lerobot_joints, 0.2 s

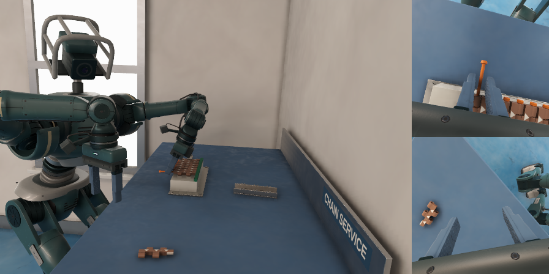R joints 134 57 -125 107 -67 87 141, 425 -289 119, 1 1 -100, -99 15 -1, 70. L joints 101 37 -98 105 -57 87 -92, 361 98 57, -39 -16 -91, -38 93 0, 17. Torso joints 257. Base. Camera 968 -861 446, -42 88 -23, 89 45 5
{"right_j1.pos": 134.4, "right_j2.pos": 57.1, "right_j3.pos": -124.7, "right_j4.pos": 107.1, "right_j5.pos": -67.3, "right_j6.pos": 86.7, "right_j7.pos": 141.0, "right_grip.pos": 63, "left_j1.pos": 101.4, "left_j2.pos": 36.9, "left_j3.pos": -97.9, "left_j4.pos": 104.5, "left_j5.pos": -56.7, "left_j6.pos": 87.2, "left_j7.pos": -92.4, "left_grip.pos": 15, "t1.pos": 256.6, "forward.pos": 0.0, "left.pos": 0.0, "turn_left.pos": 0.0}

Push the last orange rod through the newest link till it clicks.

{"right_j1.pos": 134.4, "right_j2.pos": 57.2, "right_j3.pos": -124.7, "right_j4.pos": 107.2, "right_j5.pos": -67.3, "right_j6.pos": 86.7, "right_j7.pos": 141.0, "right_grip.pos": 63, "left_j1.pos": 101.5, "left_j2.pos": 36.9, "left_j3.pos": -97.7, "left_j4.pos": 105.7, "left_j5.pos": -56.5, "left_j6.pos": 86.8, "left_j7.pos": -91.3, "left_grip.pos": 15, "t1.pos": 256.6, "forward.pos": 0.0, "left.pos": 0.0, "turn_left.pos": 0.0}
